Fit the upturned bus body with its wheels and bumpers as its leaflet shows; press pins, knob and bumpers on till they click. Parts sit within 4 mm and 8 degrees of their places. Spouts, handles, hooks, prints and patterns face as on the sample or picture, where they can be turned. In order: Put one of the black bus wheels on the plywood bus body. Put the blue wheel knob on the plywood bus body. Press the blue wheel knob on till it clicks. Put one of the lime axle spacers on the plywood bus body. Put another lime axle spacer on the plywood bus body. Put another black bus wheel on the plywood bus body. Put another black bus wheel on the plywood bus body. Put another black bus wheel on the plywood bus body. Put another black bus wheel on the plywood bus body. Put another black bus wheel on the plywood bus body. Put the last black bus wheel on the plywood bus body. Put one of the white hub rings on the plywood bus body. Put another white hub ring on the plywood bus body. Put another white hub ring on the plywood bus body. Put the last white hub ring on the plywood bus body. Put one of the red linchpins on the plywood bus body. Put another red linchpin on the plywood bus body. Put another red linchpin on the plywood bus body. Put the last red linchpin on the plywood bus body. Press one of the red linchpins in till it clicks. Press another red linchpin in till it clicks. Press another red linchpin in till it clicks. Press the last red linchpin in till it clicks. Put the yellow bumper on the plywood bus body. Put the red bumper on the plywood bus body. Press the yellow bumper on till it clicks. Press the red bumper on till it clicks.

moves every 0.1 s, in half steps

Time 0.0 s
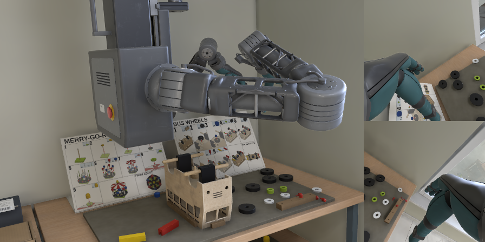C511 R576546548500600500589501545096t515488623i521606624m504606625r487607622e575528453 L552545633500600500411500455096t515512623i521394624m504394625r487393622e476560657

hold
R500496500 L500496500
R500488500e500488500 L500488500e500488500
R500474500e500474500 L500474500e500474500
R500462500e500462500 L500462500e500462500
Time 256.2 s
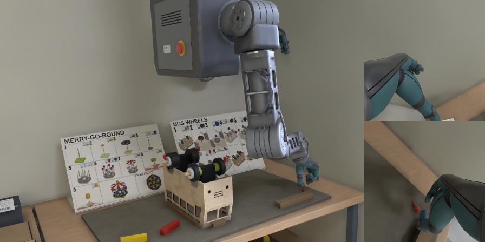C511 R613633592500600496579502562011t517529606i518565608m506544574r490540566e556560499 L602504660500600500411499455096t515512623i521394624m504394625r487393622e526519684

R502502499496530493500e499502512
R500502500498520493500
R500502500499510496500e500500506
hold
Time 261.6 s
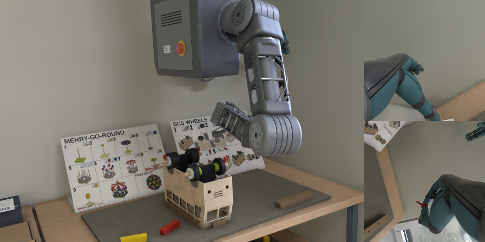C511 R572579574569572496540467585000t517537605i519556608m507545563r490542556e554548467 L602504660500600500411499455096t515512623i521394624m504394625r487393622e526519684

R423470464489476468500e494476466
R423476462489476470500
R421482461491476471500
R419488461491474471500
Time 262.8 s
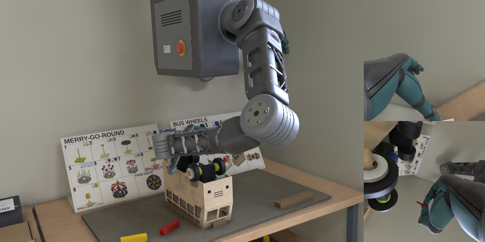C511 R521571549593520531472482594000t517537605i519556608m507545563r489543556e547537453 L602504660500600500411500455096t515512623i521394624m504394625r487393622e526519684

R403516451491476471500
R418538458490478473500
R440560468492480475500t505521488
R470564482494486482500
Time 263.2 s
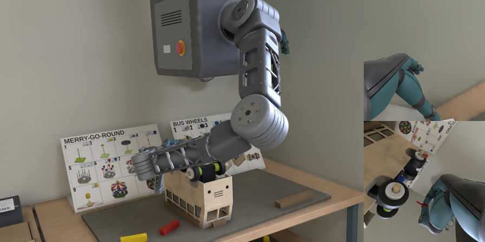C511 R504578541589504545455495589000t517537605i519556608m507545563r489543556e542538455 L602504660500600500411499455096t515512623i521394624m504394625r487393622e526519684

R491552494497490489500
R502530500
R502512500
hold
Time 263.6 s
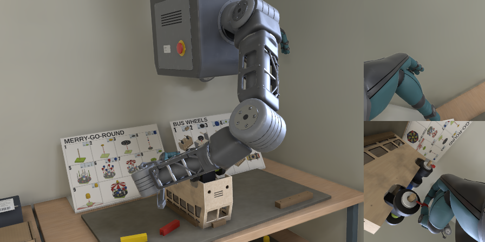C511 R502585540587500549451499587000t518537605i519556608m507545563r489543556e542540457 L603504660500600500411500455096t515512623i521394624m504394625r487393622e526519684

hold
R500502500498500501500
R500506500495500503500
R500506500
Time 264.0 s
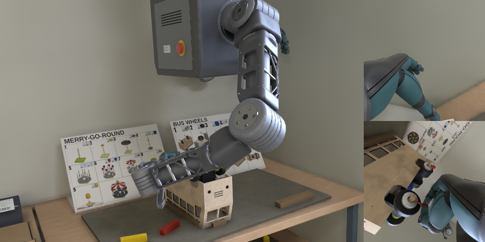C511 R502585540587502549451500587000t518537605i519556608m507545563r489543556e542540457 L602504660500600500411500455096t515512623i521394624m504394625r487393622e526519684

R502506500
R502506500500500502500
R500506500
hold
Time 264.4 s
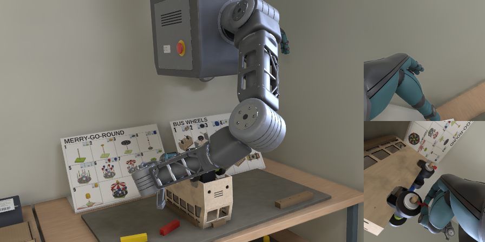C511 R502586540587503549451500587000t518537605i519556608m507545563r489543556e542540457 L602504660500600500411500455096t515512623i521394624m504394625r487393622e526519684

hold
hold
R500504500t504520488i506478482
R500506500
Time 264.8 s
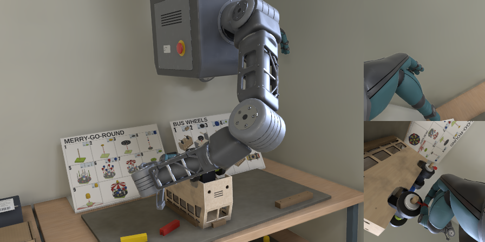C511 R502587540587503549451500587000t518537605i519556607m507545563r489543556e541540457 L602504660500600500411500455096t515512623i521394624m504394625r487393622e526519684

R502506500
R500506500
R500508500
R500508500
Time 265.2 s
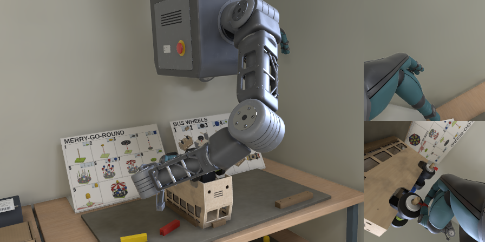C511 R502588540587503549451500587000t518537605i519556607m507545563r489543556e541540457 L602504660500600500411500455096t515512623i521394624m504394625r487393622e526519684

R502508500
hold
hold
hold
hold
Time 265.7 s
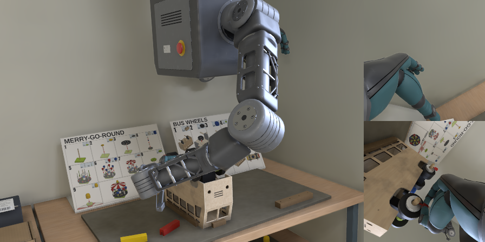C511 R502588540587503549451499587000t517537605i519556607m507545563r489543556e541541457 L602504660500600500411500455096t515512623i521394624m504394625r487393622e526519684

hold
R502502500
R502498500
R500500500
R500504500
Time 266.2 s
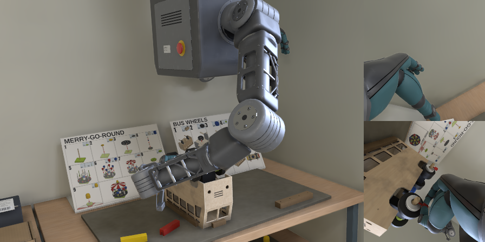C511 R502588540587503549451500587000t518537605i519556607m507545563r489543556e541540457 L602504660500600500411500455096t515512623i521394624m504394625r487393622e526519684

R500508500
R500510500
hold
hold
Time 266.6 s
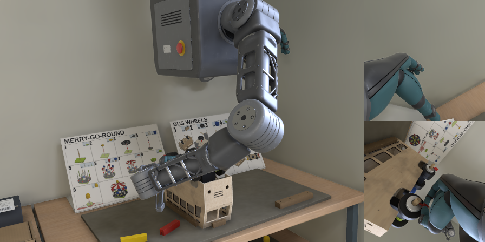C511 R502588540587503549451499587000t517537605i519556607m507545563r489543556e541541458 L602504660500600500411500455096t515512623i521394624m504394625r487393622e526519684

hold
hold
hold
hold
R502502500
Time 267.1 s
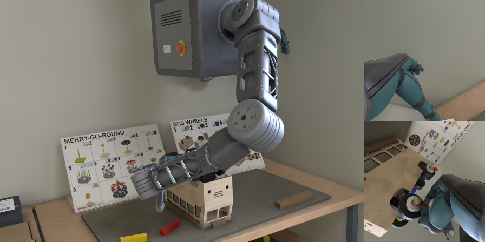C511 R502588540587503549451499587000t517537605i519556607m507545563r489543556e541541458 L602504660500600500411500455096t515512623i521394624m504394625r487393622e526519684

R502500500
R500500500
R498504500
hold
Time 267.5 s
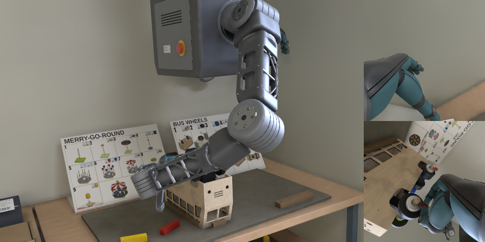C511 R502588540587503549451500587000t518537605i519556607m507545563r489543556e541541457 L602504660500600500411500455096t515512623i521394624m504394625r487393622e526519684

R501506496
R503506497
R504508499
R503508503
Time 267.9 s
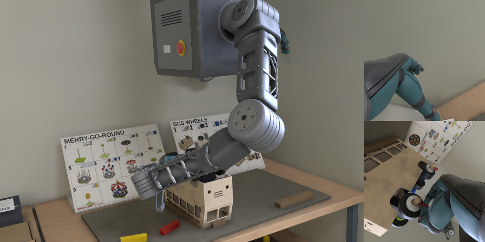C511 R502588540587503549451499587000t518537605i519556607m507545563r489543556e541541457 L602504660500600500411500455096t515512623i521394624m504394625r487393622e526519684

hold
R501508502
R502508500
hold
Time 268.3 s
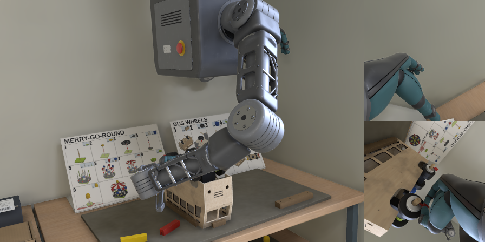C511 R502588540587503549451499587000t517537605i519556607m507545563r489543556e541541458 L602504660500600500411500455096t515512623i521394624m504394625r487393622e526519684

hold
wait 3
R500502498
R500500498
R498500500t505520489i506478481
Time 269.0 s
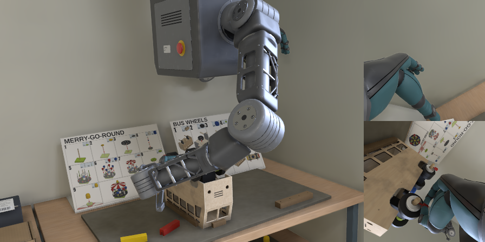C511 R502588540587503549451500587000t518537605i519556607m507545563r489543556e541540457 L602504660500600500411500455096t515512623i521394624m504394625r487393622e526519684

R496504499
R497504497
R499506496
R503506497
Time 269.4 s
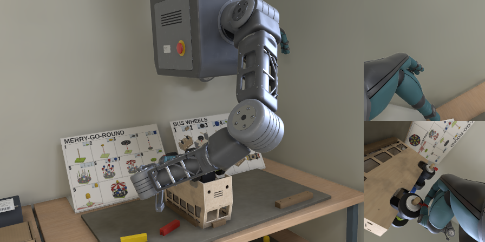C511 R502588539587503549451499587000t518536606i519556607m507545563r489543556e541540457 L602504660500600500411500455096t515512623i521394624m504394625r487393622e526519684

R506506500
R505508503
R501510504
R500510502
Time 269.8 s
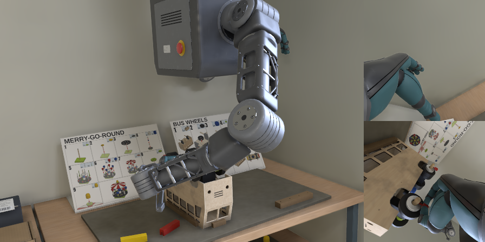C511 R502588540587503549451499587000t518536605i519556607m507545563r489543556e541541458 L602504660500600500411500455096t515512623i521394624m504394625r487393622e526519684

R500508500
hold
hold
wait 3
R500500498
